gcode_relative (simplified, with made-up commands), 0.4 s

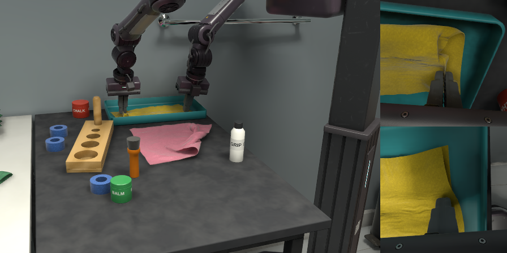R 497 -67 20, 29 -4 -95, -56 -82 -14, 0. L 642 118 31, 22 -16 -96, 59 81 0, 2. Base. Camera -348 1125 487, 53 -77 -35, -82 -58 2

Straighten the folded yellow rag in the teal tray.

T1 G91 G1 X0.0 Y0.3 Z0.1 A0.0 B0.0 C0.0 S0.3
T2 G91 G1 X9.0 Y-9.6 Z27.8 A-3.2 B-3.9 C-0.2 S0.0
